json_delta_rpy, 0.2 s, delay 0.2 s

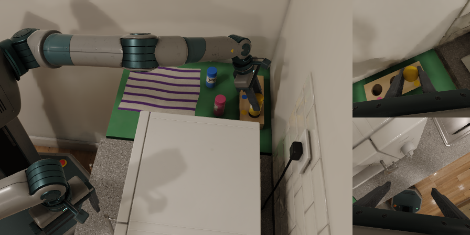R 629 12 1128, 0 0 -100, 0 -100 0, 128. L 654 762 1006, 40 18 -90, 40 -92 0, 39. Base. Camera 1055 -33 2091, -42 40 -82, 68 73 1

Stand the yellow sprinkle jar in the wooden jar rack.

{"left": {"position": {"x": -0.1, "y": -0.2, "z": -14.3}, "rotation": {"roll": 0.2, "pitch": -0.2, "yaw": -0.1}, "grip": 0.47}}
